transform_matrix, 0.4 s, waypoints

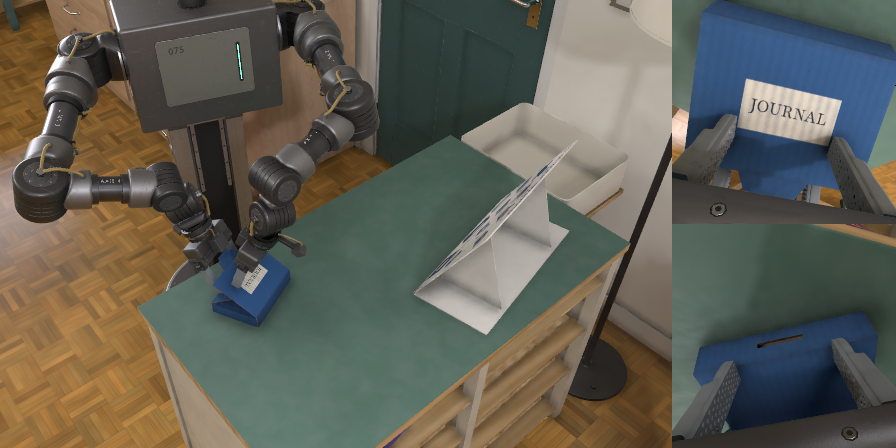R 464 -72 823, 30 31 -90, -72 70 0, 80. L 503 -33 867, -27 -27 -92, 72 -70 0, 80. Base. Camera 1565 -201 1972, -69 25 -68, 35 94 -1
right matrix: -0.629 -0.715 0.304 0.464 -0.643 0.699 0.313 -0.072 -0.437 0.001 -0.900 0.823; gripper: 0.080
left matrix: 0.642 0.718 -0.269 0.503 0.663 -0.696 -0.274 -0.033 -0.384 -0.002 -0.923 0.867; gripper: 0.080
base: 0.000 0.000 0.000

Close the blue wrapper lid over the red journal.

right matrix: -0.634 -0.715 0.296 0.463 -0.646 0.700 0.305 -0.075 -0.425 0.002 -0.905 0.820
left matrix: 0.642 0.716 -0.274 0.500 0.661 -0.698 -0.275 -0.037 -0.388 -0.004 -0.922 0.844
